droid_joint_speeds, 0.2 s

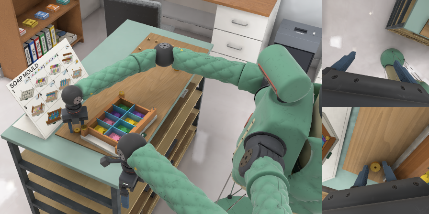R joints 90 8 -91 70 -90 89 -62, 891 144 26, 0 0 -100, -84 -55 -1, 40. L joints 24 116 -8 128 119 -89 31, 467 510 263, 0 0 -100, 0 -100 0, 110. Torso joints 515. Base. Camera 202 1159 1289, 20 -70 -68, -95 -32 5

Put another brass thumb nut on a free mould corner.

[0.00, 0.00, 0.00, -0.01, 0.00, 0.01, -0.01, 1.00, 0.00, 0.00, 0.00, 0.00, 0.00, 0.00, 0.00, 0.00, 0.000, 0.000, 0.000, 0.00]
